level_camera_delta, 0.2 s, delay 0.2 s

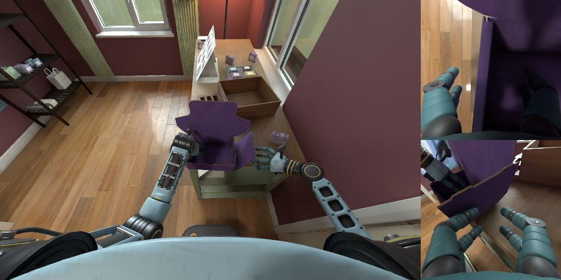R 212 573 321, -69 42 59, 69 14 71, 36, tips 18 -28 131, 19 24 131, -19 24 131, -19 -24 131. L -93 638 378, 2 93 37, 100 -3 4, 108, tips 19 62 131, 19 -62 131, -19 -62 131, -19 63 131. Base. Head 0 54. Camera 1478, 0 81 58, 100 0 0

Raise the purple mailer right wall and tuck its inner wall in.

R468488519477527521532t501483499i500511500m500510500r500489500 L500507499500501504501t500500500i500500500m500500500r500492503 B500500500
